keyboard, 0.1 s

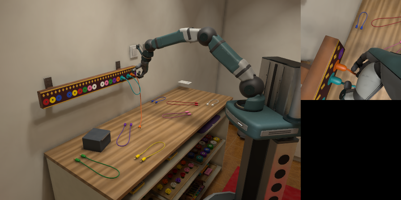R -108 394 1426, -75 64 -16, 46 68 57, 17, tips 17 25 106, 17 69 108, 7 43 73. Base. Camera 1506, 0 37 93, 100 0 0

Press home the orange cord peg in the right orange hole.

> a1 r2 s1 x1
